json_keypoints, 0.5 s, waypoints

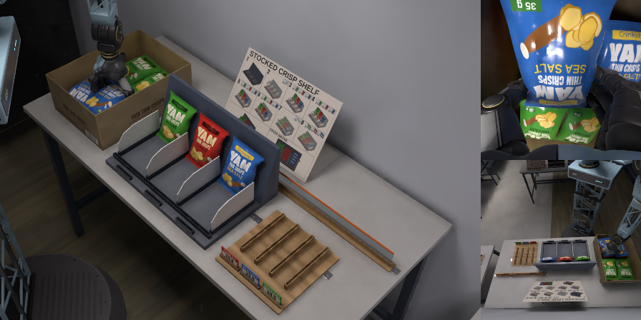R 375 474 72, -5 2 -100, -70 71 5, 106, tips 0 -67 176, 30 61 178, 0 62 178, -30 63 178. Base. Camera 553 -1256 1472, 11 69 -72, 99 -16 0
{"arm": {"points": [380.7, 470.9, 191.4, 418.5, 428.9, 68.3, 330.6, 518.7, 74.9], "thumb": [0.0, -67.5, 175.9], "index": [30.3, 60.6, 178.0], "middle": [0.0, 61.6, 178.2], "ring": [-30.3, 63.3, 177.8]}, "base": [0.0, 0.0, 0.000]}

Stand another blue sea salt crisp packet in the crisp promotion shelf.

{"arm": {"points": [378.6, 474.2, 194.0, 410.9, 437.7, 71.3, 333.9, 516.4, 77.1], "thumb": [0.0, -59.1, 175.9], "index": [30.3, 52.4, 178.0], "middle": [0.0, 52.8, 178.2], "ring": [-30.3, 53.0, 177.8]}, "base": [-0.2, 0.0, 0.000]}
